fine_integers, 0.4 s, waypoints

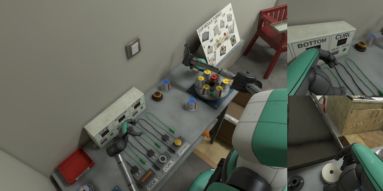R 558 -559 39, 30 -30 -91, -71 -71 0, 44, tips 15 6 125, 15 87 125, 6 43 74, -10 40 66, -21 40 59. L 555 71 103, -25 -66 -71, -94 35 0, 54, tips 15 -12 125, 24 -81 126, 7 -81 125, -10 -40 66, -22 -39 59. Base. Camera 145 384 1000, 45 -43 -78, -77 -63 -10
55786,-55947,3928,26948,-11135,6011,4402,1527,623,12464,1503,8719,12510,614,4331,7399,-983,4032,6604,-2104,3950,5924,55490,7149,10254,13851,-20061,5722,5434,1496,-1176,12456,2365,-8075,12558,666,-8143,12502,-1003,-4022,6570,-2162,-3937,5931,0,0,0

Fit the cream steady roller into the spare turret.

55775,-56369,1535,26952,-11127,6015,3549,1527,1123,12464,1505,7919,12511,615,4332,7410,-989,4048,6467,-2158,3936,5843,55493,7144,10251,13897,-20046,5775,5499,1502,-1114,12456,2363,-8092,12559,663,-8147,12498,-1006,-4032,6580,-2116,-3968,5843,30,22,11
